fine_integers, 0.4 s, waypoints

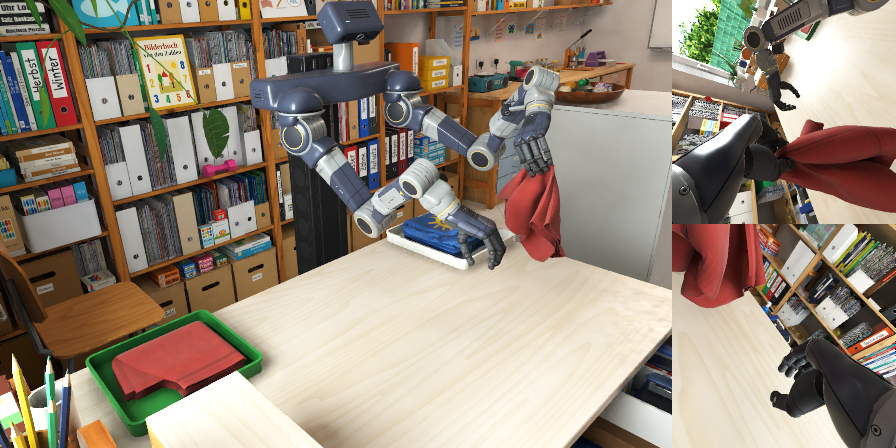R 618 -152 182, 12 7 -99, 89 44 14, 30, tips 15 24 124, 21 69 125, 4 69 126, -13 70 122, -28 71 109. L 605 95 330, 40 -1 -91, 3 100 0, 0, tips 16 -38 125, 22 -53 126, 3 -50 125, -13 -47 121, -27 -49 109. Base. Camera 1174 -1084 717, -69 62 -38, 68 73 -5
61815,-15190,18172,16138,26149,1893,3012,1524,2426,12435,2081,6940,12504,432,6935,12560,-1296,7017,12175,-2759,7148,10922,60515,9470,33008,418,27256,-101,0,1627,-3833,12506,2237,-5342,12647,255,-5040,12522,-1274,-4671,12123,-2715,-4876,10872,0,0,0

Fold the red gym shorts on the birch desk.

61814,-15168,18175,16138,26149,1896,2983,1511,2387,12439,2083,6922,12500,436,7005,12574,-1298,7024,12174,-2751,7154,10920,60404,9282,33332,421,27258,-105,0,1901,-7346,10740,1872,-3144,11634,425,-4161,12003,-1268,-4646,12112,-2704,-4869,10868,-20,7,-2
